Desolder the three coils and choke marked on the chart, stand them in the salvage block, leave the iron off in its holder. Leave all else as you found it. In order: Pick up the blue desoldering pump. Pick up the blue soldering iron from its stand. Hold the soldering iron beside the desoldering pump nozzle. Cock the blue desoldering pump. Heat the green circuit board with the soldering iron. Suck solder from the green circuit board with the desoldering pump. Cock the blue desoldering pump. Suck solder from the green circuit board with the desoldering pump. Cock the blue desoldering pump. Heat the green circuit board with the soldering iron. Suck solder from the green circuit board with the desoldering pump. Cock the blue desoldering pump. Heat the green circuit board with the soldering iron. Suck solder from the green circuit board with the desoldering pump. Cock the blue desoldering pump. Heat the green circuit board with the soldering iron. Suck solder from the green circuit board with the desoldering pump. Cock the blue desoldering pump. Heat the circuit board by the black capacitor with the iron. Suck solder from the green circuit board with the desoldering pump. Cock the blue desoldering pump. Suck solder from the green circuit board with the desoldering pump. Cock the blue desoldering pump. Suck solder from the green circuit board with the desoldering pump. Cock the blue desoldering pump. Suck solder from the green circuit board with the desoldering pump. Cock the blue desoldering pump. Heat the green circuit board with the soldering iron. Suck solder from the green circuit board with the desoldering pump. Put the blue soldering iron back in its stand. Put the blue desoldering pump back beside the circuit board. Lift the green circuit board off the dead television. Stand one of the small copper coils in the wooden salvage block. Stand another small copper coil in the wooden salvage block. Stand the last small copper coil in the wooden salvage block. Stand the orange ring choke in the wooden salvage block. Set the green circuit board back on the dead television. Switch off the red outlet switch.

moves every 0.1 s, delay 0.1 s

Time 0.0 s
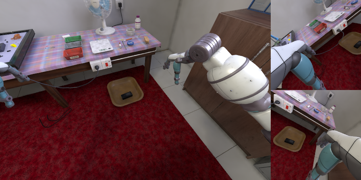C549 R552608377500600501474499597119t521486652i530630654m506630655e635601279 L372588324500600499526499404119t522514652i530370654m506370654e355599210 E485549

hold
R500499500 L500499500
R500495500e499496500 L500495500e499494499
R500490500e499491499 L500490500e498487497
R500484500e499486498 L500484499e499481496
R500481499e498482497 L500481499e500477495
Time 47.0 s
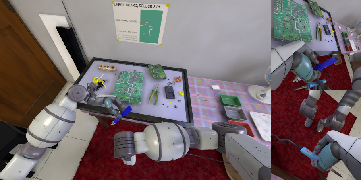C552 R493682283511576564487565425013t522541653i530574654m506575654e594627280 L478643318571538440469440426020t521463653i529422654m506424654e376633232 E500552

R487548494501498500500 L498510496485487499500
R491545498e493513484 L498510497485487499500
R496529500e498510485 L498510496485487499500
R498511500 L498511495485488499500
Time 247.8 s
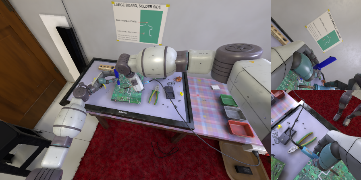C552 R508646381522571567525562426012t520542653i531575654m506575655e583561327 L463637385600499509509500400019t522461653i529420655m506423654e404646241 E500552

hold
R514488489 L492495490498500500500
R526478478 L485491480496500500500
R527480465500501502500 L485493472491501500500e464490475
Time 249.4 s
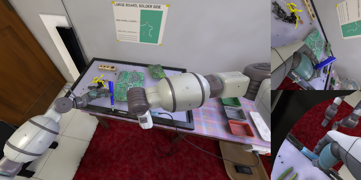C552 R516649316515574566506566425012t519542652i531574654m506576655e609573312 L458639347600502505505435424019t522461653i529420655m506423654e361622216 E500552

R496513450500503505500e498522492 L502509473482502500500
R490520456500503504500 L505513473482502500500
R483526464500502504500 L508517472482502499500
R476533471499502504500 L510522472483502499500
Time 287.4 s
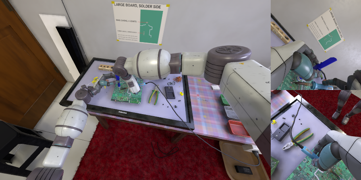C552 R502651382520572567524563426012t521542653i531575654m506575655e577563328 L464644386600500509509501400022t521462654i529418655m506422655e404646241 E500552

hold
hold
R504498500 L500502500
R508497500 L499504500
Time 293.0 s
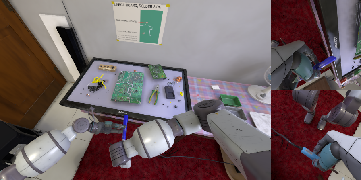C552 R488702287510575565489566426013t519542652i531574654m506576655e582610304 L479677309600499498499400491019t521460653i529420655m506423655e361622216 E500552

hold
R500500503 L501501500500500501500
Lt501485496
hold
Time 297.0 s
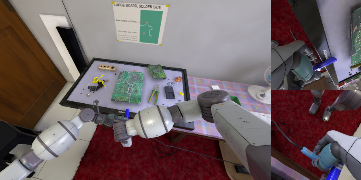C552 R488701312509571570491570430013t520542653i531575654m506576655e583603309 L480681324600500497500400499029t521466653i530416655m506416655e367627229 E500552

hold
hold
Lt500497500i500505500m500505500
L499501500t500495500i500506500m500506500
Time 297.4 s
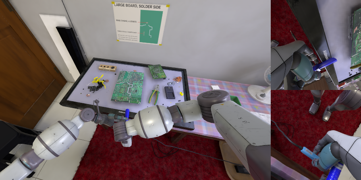C552 R488701312509571570491570430013t520542653i531575654m506576655e583603309 L480681324600500497500400500030t521467653i530417655m506417655e367627229 E500552

Li500501499m500506499
Lt500501500i500500499m500506499
Lt500501500m500503500
Lt500496499i500506499m500501499
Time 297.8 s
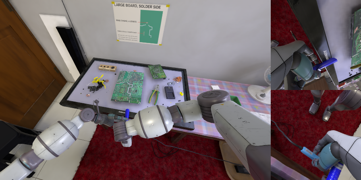C552 R488701312509571570491570430013t520542653i531575654m506576655e583603309 L480681324600500498500400500024t521465653i530418655m506423655e367627229 E500552

L500500501t500494499m500501499
hold
Lm500502499
hold
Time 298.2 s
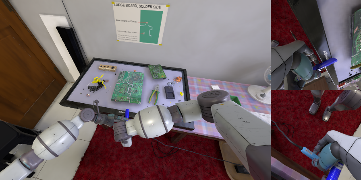C552 R488701312509571570491570430013t520542653i531575654m506576655e583603309 L480681324600500497500400500022t521463653i530420655m506423655e367627229 E500552

hold
hold
hold
L500500501
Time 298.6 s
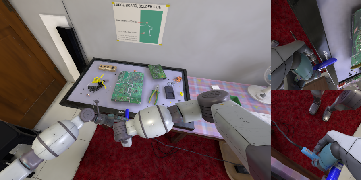C552 R488701312509571570491570430013t520542653i531575654m506576655e583603309 L480681324600500498500400500022t521463653i530420655m506423655e367627229 E500552

hold
hold
R502502500 L500500500
R502502490 L500500499
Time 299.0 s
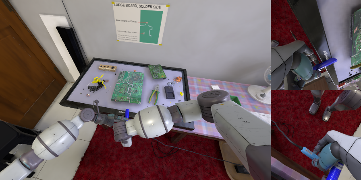C552 R488701312509571570491570430013t520542653i531575654m506576655e583603309 L480681324600500498500400500022t521463653i530420655m506422655e367627229 E500552

R502502480
R501501476 L500500500
R500501468 L500498502t503497499m501502500
R500499463 L500495502
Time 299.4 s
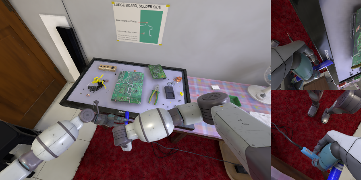C552 R488701303509573568490568428013t520542653i531575654m506576655e583606306 L480681323600500497500400500020t520462653i530423654m505421655e367627228 E500552

R507489464 L498484501t501497499
R515477468e514495499 L495472501
R524464483499499498500 L492465503502500500500m500502499
R528457499499498496500 L491466506504500500500t501499500
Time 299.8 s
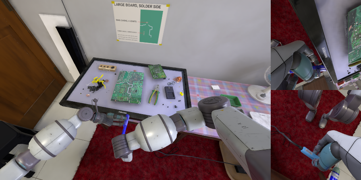C552 R491697290510575566489567426013t520542653i531575654m506576655e586607304 L479674323600500498500400500017t521460652i530423654m506422655e365624228 E500552

R529452511499497495500 L491470511510500500500
R530452513499497494500 L490472515516499500500
R531451513500497494500 L490475517520499500500
R530451513500497494500 L489474518521499500500t499502501i500499501m500501500
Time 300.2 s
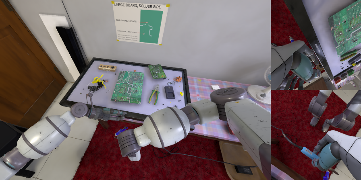C552 R504677292511575565497566425013t520542653i531575654m506576655e598592309 L474661328600501499501401483015t522459652i530423654m506424654e359619226 E500552

R529452515500497494500 L488475519521499500500t499499501i500502501m500504500
R527455518500498494500 L488475519521498500500t500498501i500503501
R522461525500498494500e516464507 L489476520520498500500t500496500i500505500m500504500
R516469533500498495500e511464508 L490476520520498500500t500495500i500506500m500504500
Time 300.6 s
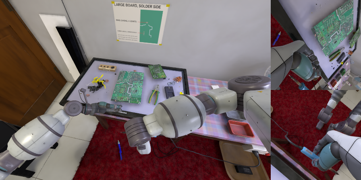C552 R515658298514574565504566425013t520542653i531575654m506576655e607577312 L470651336600502500502411455012t521459653i530425655m506428654e357618224 E500552

R509480535500498496500 L492482518517498500500t500495500i500506500m500504500
R503491522 L496492510t500496500i500506500m500505500
Lt500495500i500506499m500505500
Lt500495500
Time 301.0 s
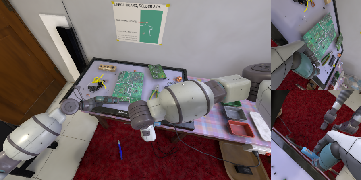C552 R518651308515574565509565424013t520542653i531575654m506576655e609570313 L467645342600503502503420440001t522454653i530432655m506432654e358618223 E500552

R500500500500500500500 L500500500500500500500t500499500i500501500m499500500
R500500500 Lt500496498i500504499m500501499
L500500500
Lt500496499m500502500
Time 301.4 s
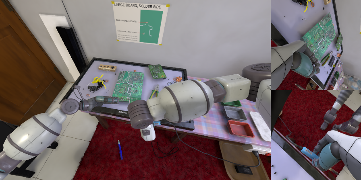C552 R518651309515574565509565424013t520542653i531575654m506576655e609570314 L467645342600503502503420440000t521450653i530435655m506436654e358618223 E500552

hold
hold
hold
hold
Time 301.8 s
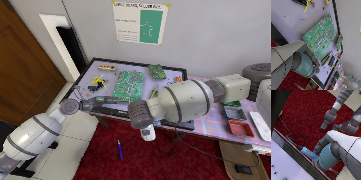C552 R518651309515574565509565424013t520542653i531575654m506576655e609570314 L467645342600502502503420440000t521450653i530435655m506437654e358618223 E500552

hold
R506496500 L495500490505505503500t500500499i500500499m500497500
R512492501 L490499479510511505500t500511500i500488501m500486501
R516489502 L487499473513514507500t500520501i500480501m500479501
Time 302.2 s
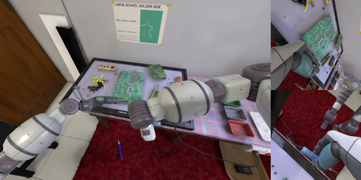C552 R520650308515574565509565424013t520542653i531575654m506576655e611569312 L466645339600505498503423436000t521451653i530435654m506435654e355616221 E500552

R515489501 L487499473514514507500t500524500i499481500m500479500
R515490502 L487499473514513506500t500517500i500483499m500485499
R515490503 L487499473513514506500m500490500
R514490503 L487499474513514506500i500494500
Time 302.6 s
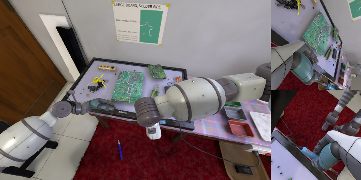C552 R526646309515574565509565424013t520542653i531575654m506576655e618565309 L461645327597516482496436423044t521475653i530411654m506411654e350609216 E500552

R512491504 L489500474513514506500
R510492505 L489502474513514506500
R508492508 L490504476512514507500
R506490515500499498500 L491506478512514507500
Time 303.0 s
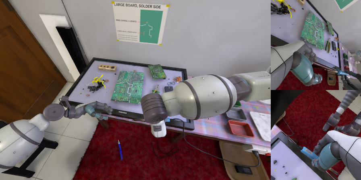C552 R531643311515574565509565424013t520542653i531575654m506576655e623561307 L456646316590530468486450414050t521477653i530407655m506407655e345604211 E500552

R502489523500499497500 L492508480513514506500
R496490530500498496500 L494511481513514506500
R491490534500498496500e486488514 L494513484513514507500
R489491536500498496500e482487516 L496514486513514507500
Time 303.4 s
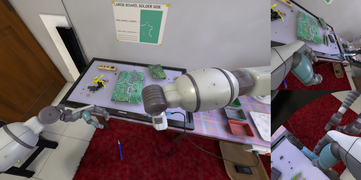C552 R531639321516574565513564424013t520542653i531575654m506576655e620557310 L452650308579545458473464411050t521477653i530407655m506407655e344601209 E500552

R489491536501498496500e482489515 L497516488513514507500
R489491536501498496500e482491514 L498518489513514507500
R488491536501498497500e482491513 L498519490513513507500
R488491537500498497500e481490513 L499521491513513506500
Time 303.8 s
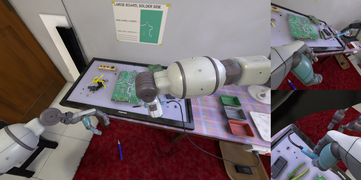C552 R526635335519573566518563425013t520542653i531575654m506576655e612553316 L450657303565560454458477412050t521477653i530407655m506407655e344602209 E500552

R488492536500497496500 L500523491513513506500
R488493535 L501524492513514507500
R487494535501498498500 L501524492513514507500
R486496534 L501524493513513507500
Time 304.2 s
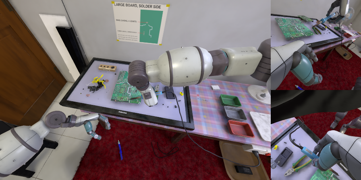C552 R522632350520572566523562425012t521542653i531575654m506576655e605550320 L450667299550574455444489418050t521477653i530407655m506407655e346605210 E500552

R485498534501499499500 L501525493513513507500
R484499533e479497510 L501524494513513507500
R484499533e478496510 L501525494513514507500
R485499532 L502525494513514507500
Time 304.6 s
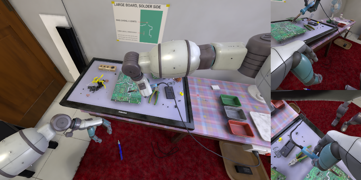C552 R516631362520572566524562425012t521542653i531575654m506576655e598550323 L450676297537584460432496427050t521477653i530407655m506407655e348607210 E500552

R485500530 L502526494513513507500
R490500520 L502533495512512506500
L503542497511510505500
L505550499509509505500
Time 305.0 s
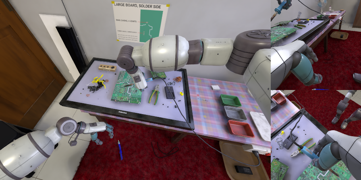C552 R511631374521572566524562425012t521542653i531575654m506575655e590550326 L450690295521594471418501443050t521477653i530407655m506407655e352612210 E500552

L505553501509508505500
L506555504509508504500
L506556504509508504500
L507556505508508505500
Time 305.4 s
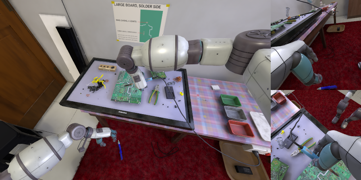C552 R511631374520572567524563426012t521542653i531575654m506575655e590550326 L451709296514597480413502452050t521477653i530407655m506407655e358619211 E500552

Rt502529488 L506556505509508505500
L507556505509508505500
L506556505509508505500
L507556505509508505500
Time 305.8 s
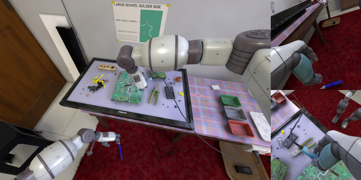C552 R511631374520571567524563426012t521542653i531575654m506575655e590550326 L454735298505599491407502464050t521477653i530407655m506407655e371631215 E500552

L506552505508508504500
L505534503505505503500
hold
R500499500
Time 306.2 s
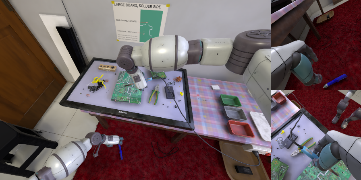C552 R511631374520572567524563426012t521542653i531575654m506575655e590549326 L456753300500600499404500473050t521477653i530407655m506407655e379637218 E500552

L499499500501500500500
hold
L500500500
hold
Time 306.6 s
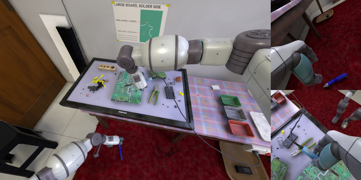C552 R511631374520571567524563426012t521542653i531575654m506575655e590549326 L456753300500600500404500473050t521477653i530407655m506407655e379636218 E500552

R500499500 L500503499
Re501501501 L500506499e500505500
R500499500e501503501 L500509499e500509500
Re502506502 L500511499e499512500
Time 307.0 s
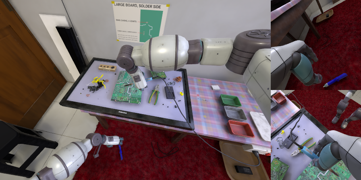C552 R511630373520572567524563426012t521542653i531575654m506575655e591549326 L456753300500600500404500473050t521477653i530407655m506407655e379637218 E500552

R500497501e502506502 L500513500e500513500
Re502508502 L500516499499500500500e500516501
Re503509502 L500518500e501518501
Re503511503 L500520500e500519500
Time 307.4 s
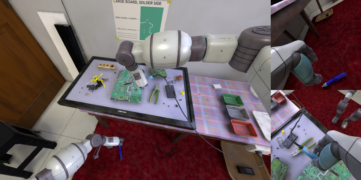C552 R511623372520572567524563426012t521542653i531575654m506575655e592546326 L456753298500600499404500473050t521477653i530407655m506407655e379637216 E500552

Re503511503 L500521500e500520500
Re502511503 L500522500e500521500
Re502511503 L500522501e500521501
Re502512504 L500523500e500521501
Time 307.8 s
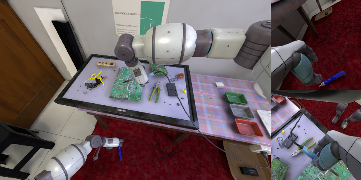C552 R511615370520572567524563426012t521542653i531575654m506575655e593542325 L456753296500600499404500473050t521477653i530407655m506407655e379637215 E500552

Re502512504 L500523500e500521501
Re502512504 L500523500e500522501
Re502513504 L500522500e500522501
R500500501e502513504 L500522500e499521500
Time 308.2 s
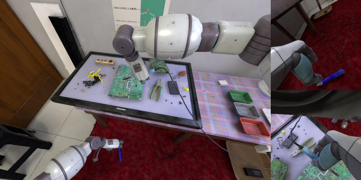C552 R511605367520572567524563426012t521542653i531575654m506575655e594538324 L456753293500600499404500473050t521477653i530407655m506407655e379636213 E500552

Rt501529489e502512504 L500520501e498520501
Re501511504 L500518501e498519501
R500500500e501510504 L500515501e498516501
Re501508503 L500513501e499513501
